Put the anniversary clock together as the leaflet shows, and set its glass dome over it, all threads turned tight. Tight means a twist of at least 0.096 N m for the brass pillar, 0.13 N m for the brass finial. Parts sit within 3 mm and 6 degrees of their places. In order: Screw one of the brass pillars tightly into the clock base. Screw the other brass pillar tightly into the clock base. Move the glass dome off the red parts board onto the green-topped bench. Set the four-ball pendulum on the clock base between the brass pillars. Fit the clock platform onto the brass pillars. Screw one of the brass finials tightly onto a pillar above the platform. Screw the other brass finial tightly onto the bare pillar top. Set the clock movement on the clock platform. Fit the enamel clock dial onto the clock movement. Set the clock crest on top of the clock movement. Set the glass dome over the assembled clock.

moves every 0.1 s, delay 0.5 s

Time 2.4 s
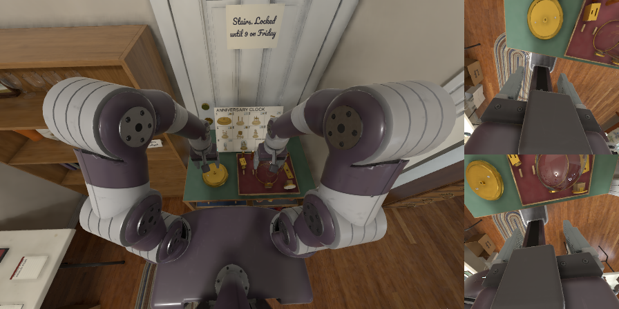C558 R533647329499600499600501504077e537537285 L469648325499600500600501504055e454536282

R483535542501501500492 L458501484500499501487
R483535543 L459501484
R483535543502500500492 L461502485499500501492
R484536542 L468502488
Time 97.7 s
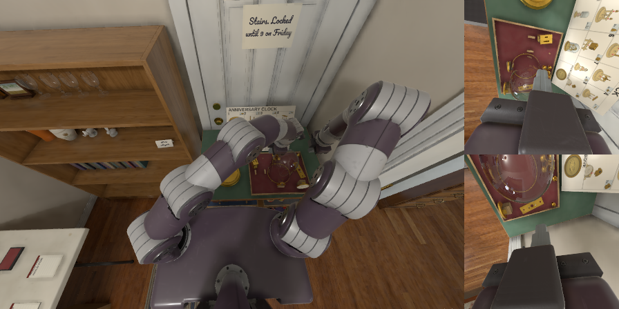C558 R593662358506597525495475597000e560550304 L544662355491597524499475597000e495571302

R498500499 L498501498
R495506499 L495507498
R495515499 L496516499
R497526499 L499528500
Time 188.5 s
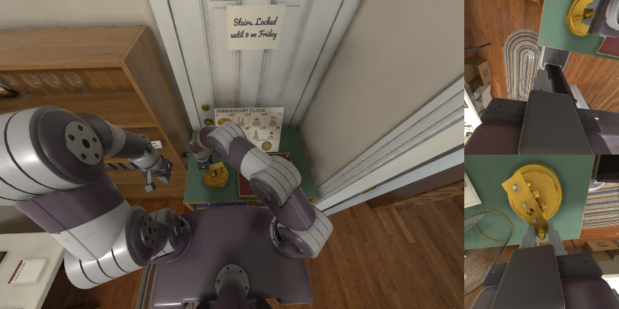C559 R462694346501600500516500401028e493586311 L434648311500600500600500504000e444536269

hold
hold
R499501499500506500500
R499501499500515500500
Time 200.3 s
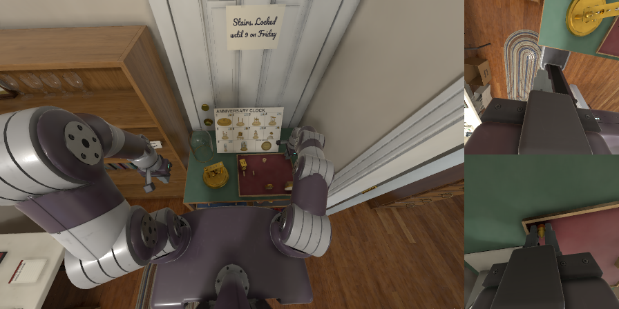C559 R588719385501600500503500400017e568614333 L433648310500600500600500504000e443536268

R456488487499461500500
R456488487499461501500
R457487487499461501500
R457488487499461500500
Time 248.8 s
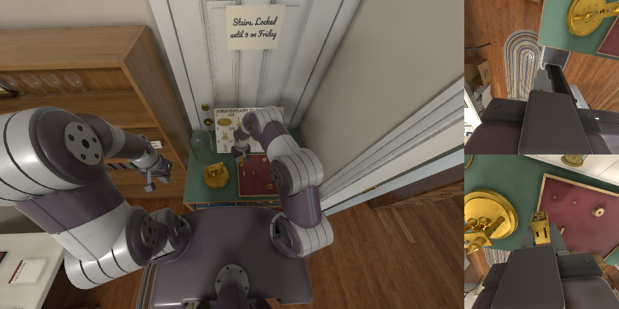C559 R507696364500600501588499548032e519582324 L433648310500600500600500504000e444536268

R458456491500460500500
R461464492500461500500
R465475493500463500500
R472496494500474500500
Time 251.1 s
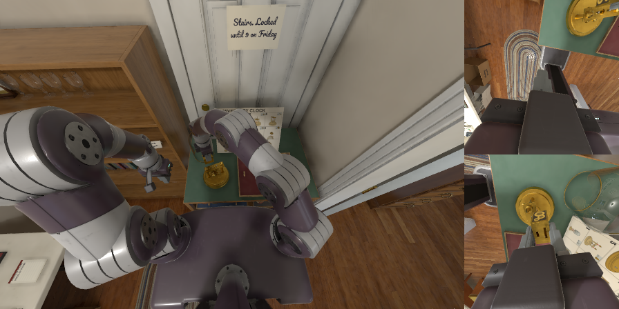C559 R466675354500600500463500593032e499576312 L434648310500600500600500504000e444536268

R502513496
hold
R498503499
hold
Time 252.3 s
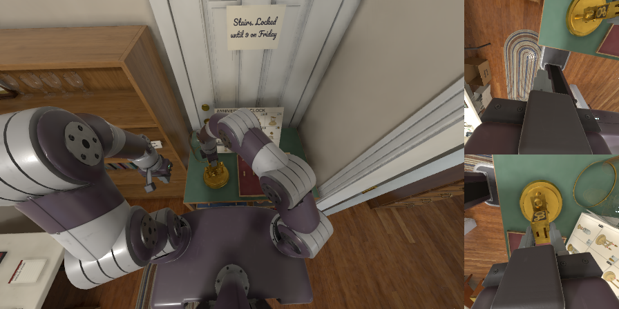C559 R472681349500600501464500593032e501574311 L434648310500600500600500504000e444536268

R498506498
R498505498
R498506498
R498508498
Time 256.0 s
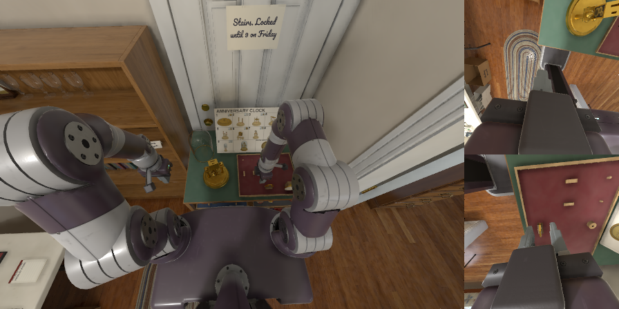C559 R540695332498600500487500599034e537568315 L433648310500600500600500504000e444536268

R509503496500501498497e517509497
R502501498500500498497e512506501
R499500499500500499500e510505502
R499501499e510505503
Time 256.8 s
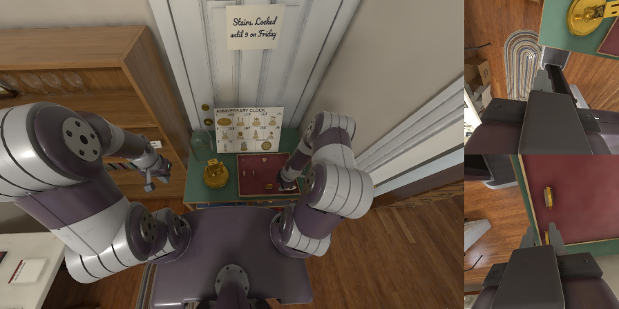C559 R564702326499600500495500600031e558576312 L433648310500600500600500504000e443536269

R505501499
R514502500500501499493
R526503502
R533505502500501498495
R531508502
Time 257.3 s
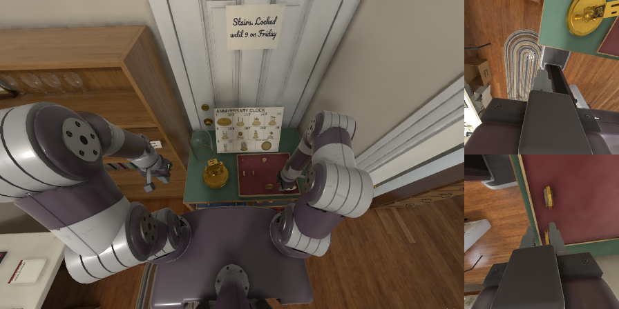C559 R564702326499600500496500600031e558576312 L433648310500600500600500503000e443536269

R524509501
R512509500
R502509499
R498506499
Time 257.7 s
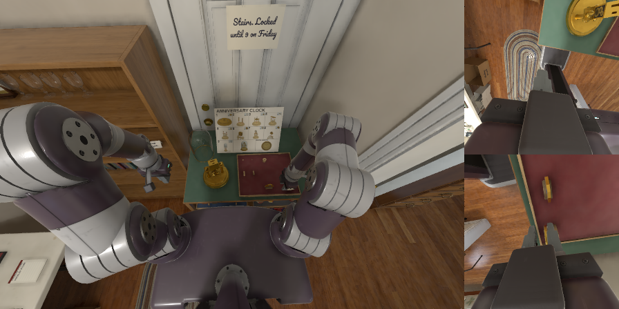C559 R573703327499600500497500600019e566578311 L433648310500600500600500504000e444536269

R498502498500500499497
R498501499500500499497
hold
hold
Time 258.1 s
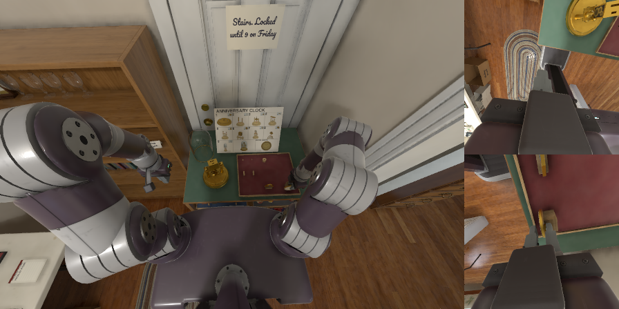C559 R581707327500600500497500600019e570581311 L433648310500600500600500504000e443536269

hold
R499501499500500499484
hold
hold
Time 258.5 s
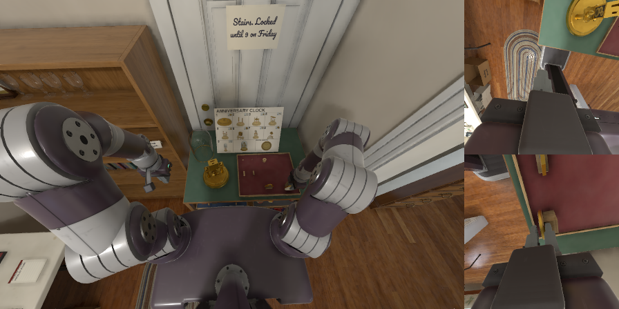C558 R581708328500600500497500600016e571582312 L433648310500600500600500504000e443536269

hold
hold
hold
R498491498
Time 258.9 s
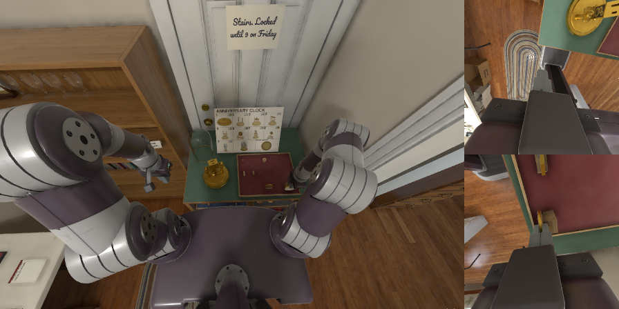C559 R581708328501600500497500600005e571582311 L433648310500600500600500504000e443536269

R498480498
R498464498
R494454499
R478455500499499500500
R460463502499497500500
R446472505500495500500
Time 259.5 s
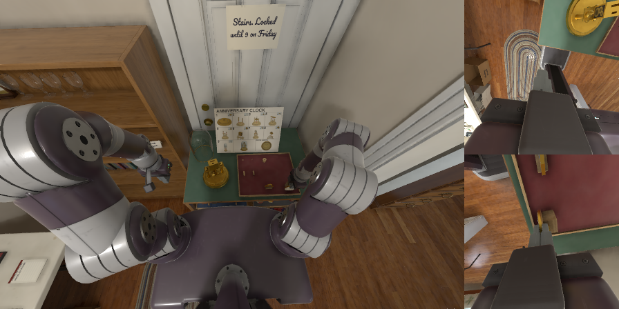C559 R581705327501600500497500600005e570578310 L433648310500600500600500504000e443536269

R440479505500495501500
R438482504499495501500
R437483504499495501500
R437483504500495502500
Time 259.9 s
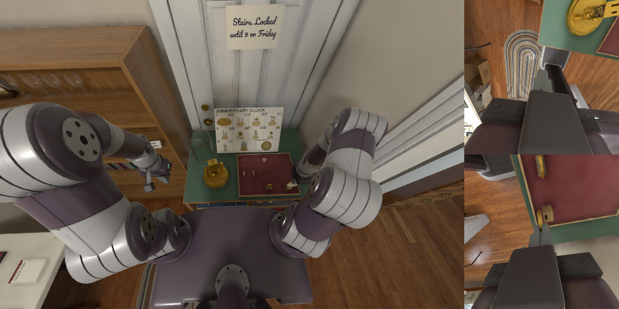C558 R578690328501600500497500600005e564566305 L433648310500600500600500504000e443536269

R437483504500496502500
R437483504499495502500
R437483504499495501500
R437483505500495501500
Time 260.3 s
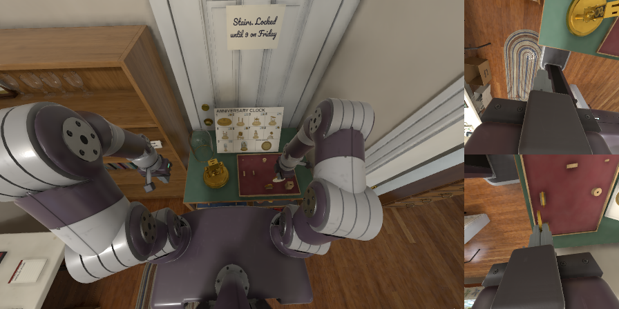C559 R552678330503600500488500599005e543556300 L433648310500600500600500504000e444536269

R437483505500495502500
R437484504499495502500
R437484504499495501500
R437483504500495501500
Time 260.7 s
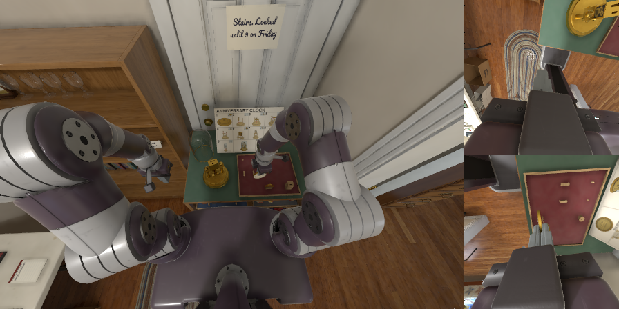C558 R529672331502600501482500598005e533553297 L433648310500600500600500504000e444536269

R437483504500495501500
R436484505500495501500
R438488505499495501500
R446502504499496501500
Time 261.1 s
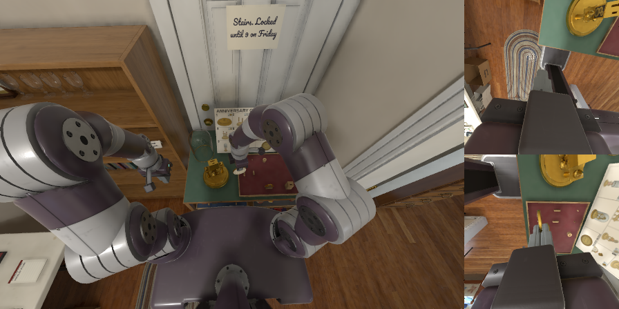C559 R504664333502600501475500597005e522552295 L433648310500600500600500504000e444536269

R457517502500497502500
R473530501
R486536500501499501500
R494532499
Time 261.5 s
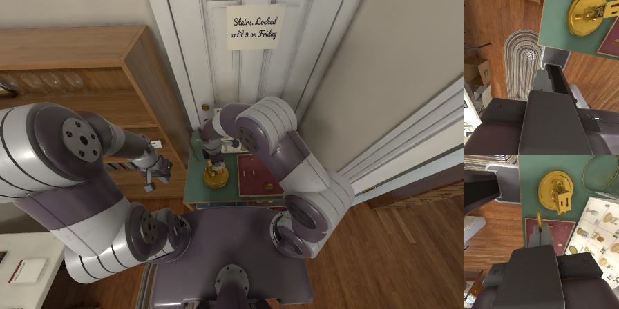C558 R478657335502600501468500595005e510555295 L434648310500600500600500504000e444536269

R497523499
R498514499
hold
hold
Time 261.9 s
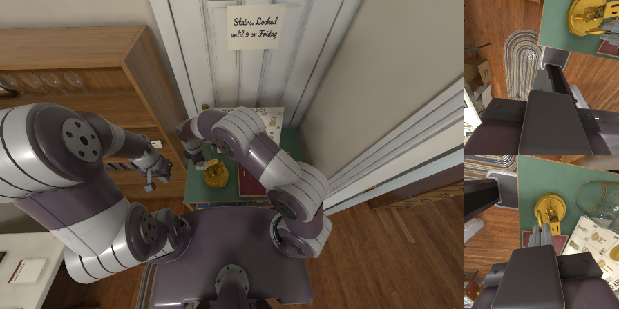C559 R461662336502600500464501593005e499564299 L434648310500600500600500504000e444536269

hold
R498501499
hold
hold
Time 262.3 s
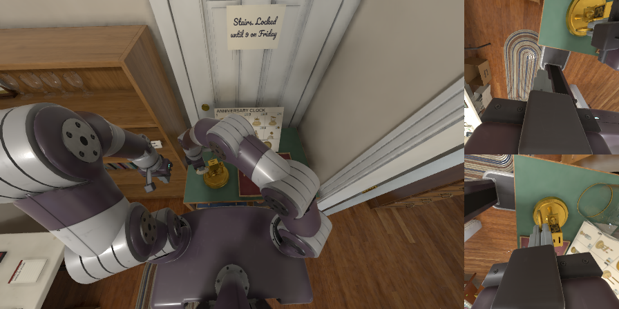C559 R460672336501600501464500593005e496570301 L434648310500600500600500503000e444536269

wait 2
R504501502
R510501506
R516501509
R520501511499500500500
R522502512
R521502511
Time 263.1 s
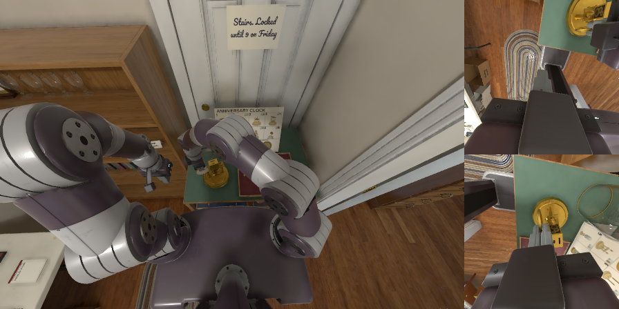C559 R460673336501600501464500593005e496570301 L434648310500600500600500504000e444536269

R515503508
R509504505
hold
R500502500
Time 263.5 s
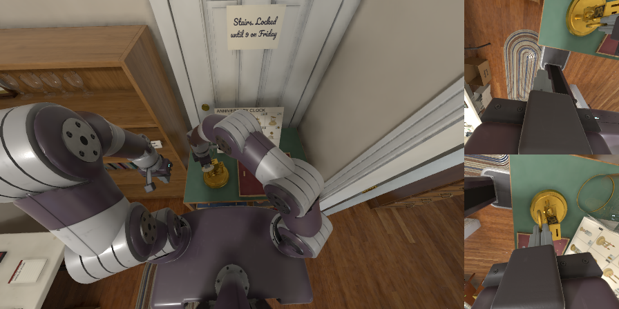C559 R468673341500600500463500593005e500569303 L434648310500600500600500503000e444536269

hold
hold
hold
hold
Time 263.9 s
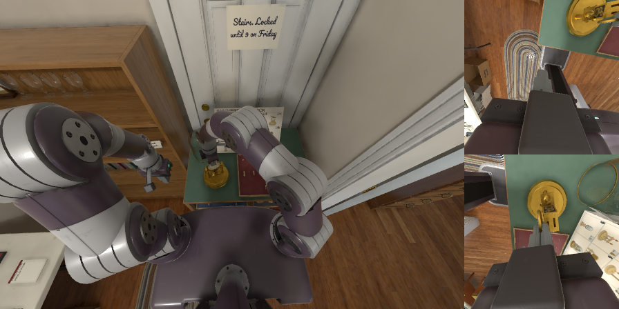C559 R474674344500600500463500593005e503569306 L434648310500600500600500504000e444536269

hold
R499502499
R499504500
R499505500
R498506500
R498506499
R499506499
R499507499
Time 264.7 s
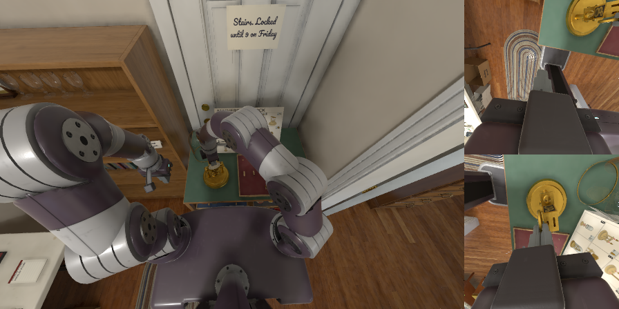C559 R474674345501600500463500593005e503569306 L434648310500600500600500504000e444536269

R499507498500500500500
R499507498
R499506498
R499505499
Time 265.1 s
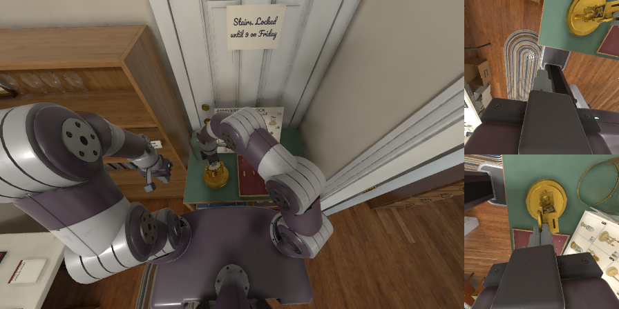C559 R474677345500600500464500593005e503571307 L434648310500600500600500504000e444536269

hold
hold
R499501499500500500500
L498501499
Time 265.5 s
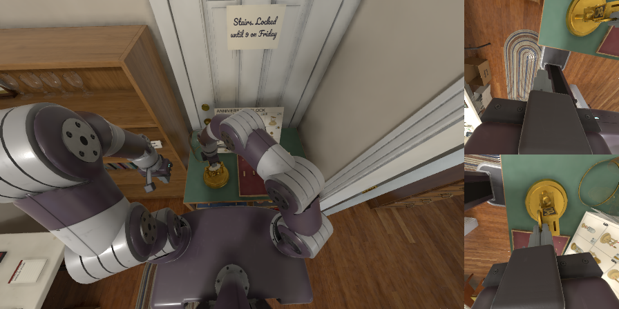C559 R474679345500600500464500593005e502572308 L434648310500600500600500504000e444536269

hold
hold
hold
hold
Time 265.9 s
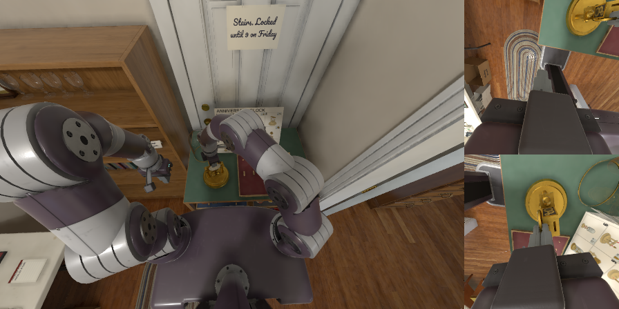C558 R474679345500600500463500593005e502572308 L434648311500600500600500504000e444536270

R499501499500500500512
hold
hold
hold
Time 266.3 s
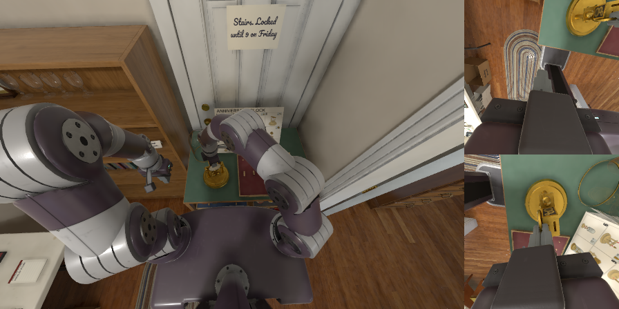C559 R474679345500600500463500593005e503572308 L434648310500600500600500504000e444536269

hold
hold
R499492499
R502484498500500499503
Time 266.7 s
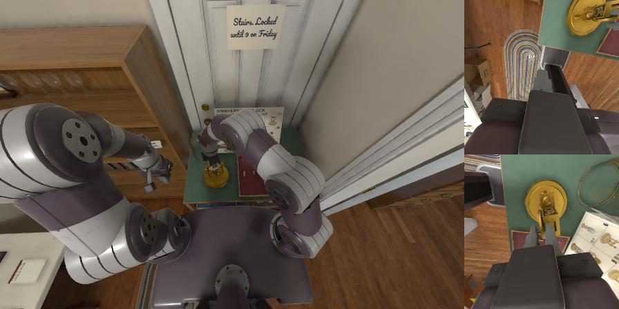C559 R474679345500600500463499593017e503572308 L434648310500600500600500504000e444536269

R515486495500502499500
R530495491499505500500
R541511489499507500500
R546525487500507499504
R547531487500507499500
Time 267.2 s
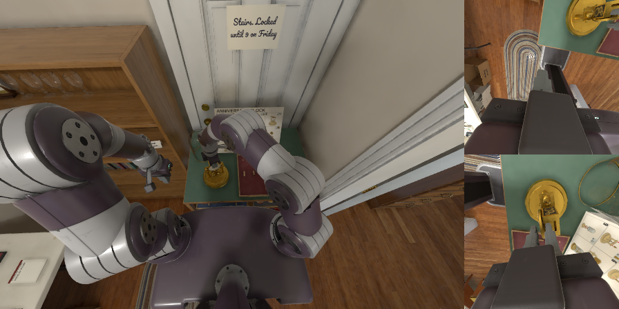C559 R475678345500600500463499593017e503571307 L434648310500600500600500504000e444536269

R547532487500508500503
R547532487500508500500
R547532487500507499500
R547532487500507499500
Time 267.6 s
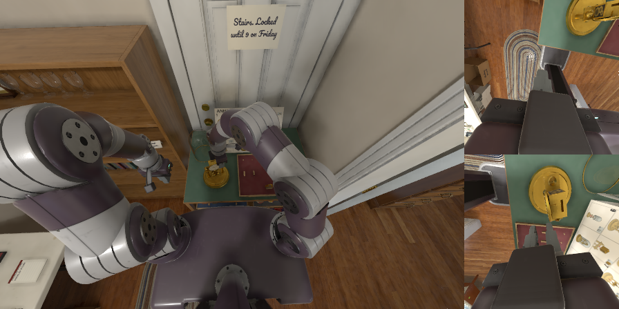C558 R486676343500600500469500595020e510565306 L434648310500600500600500504000e444536269

R547532487500508499504
R544530488501507499500
R538526489501506499500
R528519491500504499500
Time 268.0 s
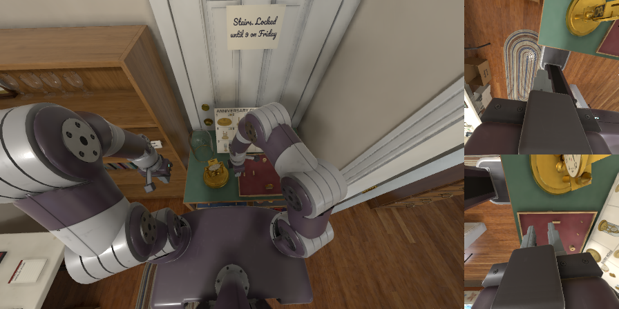C559 R510691337499600499482501598027e520571312 L434648310500600500600500504000e444536269

R517512494500503499500
R507506498
R501503499
hold
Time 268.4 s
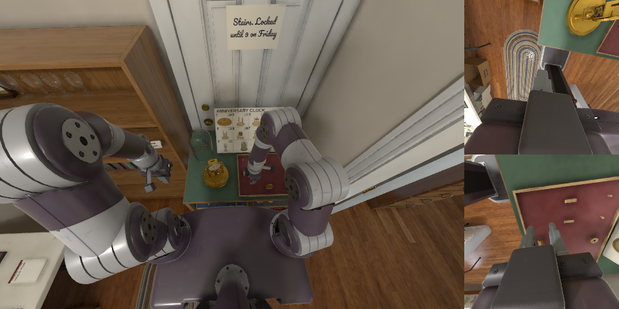C559 R527703333499600499491501600031e529577317 L434648310500600500600500504000e444536269

R499500500
hold
hold
hold
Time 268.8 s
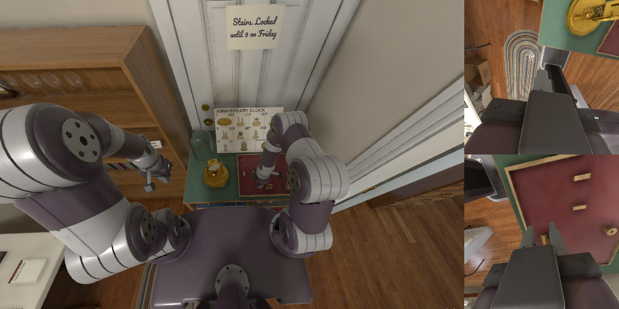C559 R536709331499600499495501600031e536582320 L433648310500600500600500504000e444536269

hold
hold
R499500501
hold
R499499501
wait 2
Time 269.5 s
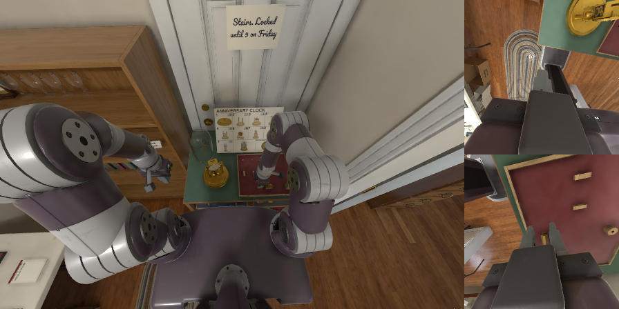C559 R537709331499600499495501600031e536582320 L433648310500600500600500504000e444536269

hold
R506501499501500498497
R515503497501501498492
R526504497
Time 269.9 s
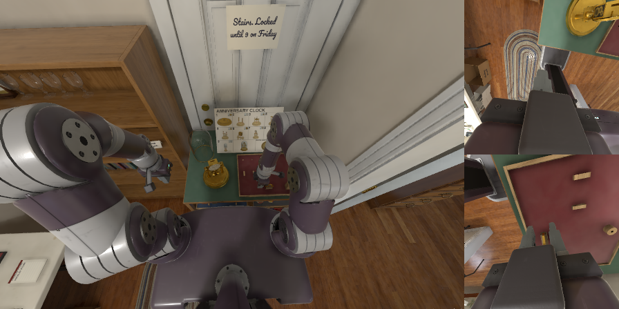C559 R537709331499600499495501600031e536582320 L433648310500600500600500504000e444536269

R532505496501500498495
R526512496
R516518497
R506517498
R500511498
